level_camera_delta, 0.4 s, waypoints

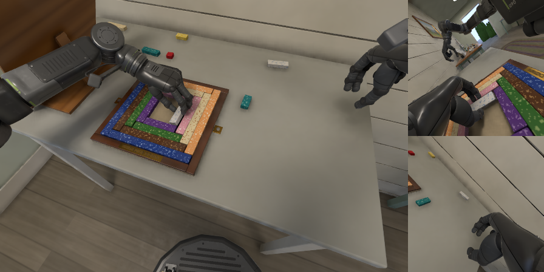R 315 302 294, -1 100 -1, 12 1 99, 34, tips 15 23 124, 24 71 126, 6 71 125, -10 40 66, -22 39 59. L -79 410 354, 32 94 -12, -88 34 33, 21, tips 15 -29 124, 24 -65 125, 6 -66 125, -10 -42 56, -22 -42 51. Base. Head 6 47. Camera 1239, -2 84 54, 100 2 0

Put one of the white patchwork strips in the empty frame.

R470530615500503499499t500500500i500500500m500499500r500500499l500500500 L513498494500500500511t500505500i500494500m500495500r500502506l501502505 B500500500
